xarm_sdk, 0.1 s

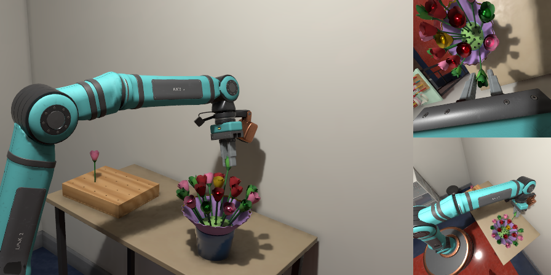R 650 -384 239, -25 -27 -93, 54 76 -37, 25. Base. Camera -539 -761 735, 88 34 -32, 38 -93 6
arm.set_servo_cartesian([650.0, -383.9, 239.3, -158.6, -2.7, 143.4])
arm.set_gripper_position(195)
base.move(0.0, 0.0, 0.0)

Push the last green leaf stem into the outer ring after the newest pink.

arm.set_servo_cartesian([638.1, -384.1, 217.4, -158.6, -3.3, 143.4])
arm.set_gripper_position(181)
